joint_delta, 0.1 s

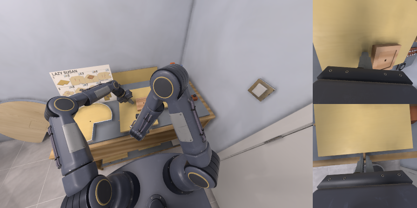R joints -40 52 4 125 -95 34 132, 359 17 53, 42 0 -91, 0 -100 0, 6. L joints 9 67 30 63 -27 56 20, 612 45 73, 1 -43 -90, 2 -90 43, 0. Torso joints 553. Base. Head -14 52. Camera 41 -17 740, 60 -15 -79, -24 -97 0

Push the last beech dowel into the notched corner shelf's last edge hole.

R500499500499502500497514 L500516493496494491498501 T499
